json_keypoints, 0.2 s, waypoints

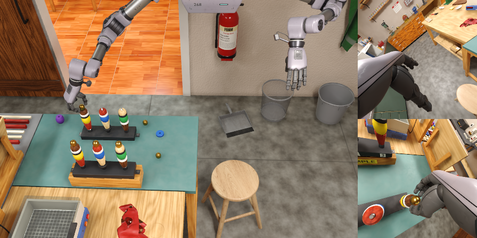R 409 -635 222, -19 19 -96, 66 -70 -27, 33, tips 15 23 124, 23 71 126, 5 71 125, -11 40 65, -27 38 59. L 418 341 433, 0 0 -100, -100 0 0, 96, tips 15 12 123, 26 -105 124, 5 -106 125, -16 -106 122, -40 -102 103. Base. Camera 1634 5 1482, -67 -9 -73, -8 100 -5
{"right": {"points": [432.8, -658.6, 337.0, 392.0, -617.1, 228.8, 426.9, -653.9, 214.4], "thumb": [14.7, 23.1, 124.4], "index": [22.6, 71.1, 125.8], "middle": [5.0, 70.7, 125.3], "ring": [-11.3, 40.2, 65.2], "little": [-27.1, 37.7, 59.0]}, "left": {"points": [417.8, 340.9, 553.4, 359.7, 340.8, 433.4, 475.7, 340.7, 433.4], "thumb": [15.0, 12.0, 123.1], "index": [25.9, -105.4, 124.4], "middle": [5.0, -106.2, 125.3], "ring": [-16.1, -106.4, 121.7], "little": [-39.7, -102.0, 103.2]}, "base": [0.0, 0.0, 0.000]}

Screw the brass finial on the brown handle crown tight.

{"right": {"points": [442.9, -646.2, 336.9, 386.3, -626.0, 229.7, 434.0, -642.9, 214.4], "thumb": [14.9, 23.4, 124.4], "index": [22.5, 71.0, 125.8], "middle": [5.0, 70.6, 125.4], "ring": [-11.4, 40.4, 65.9], "little": [-27.1, 37.7, 59.6]}, "left": {"points": [417.9, 340.8, 553.5, 359.9, 340.8, 433.5, 475.9, 340.7, 433.5]}, "base": [0.0, -0.2, 0.000]}
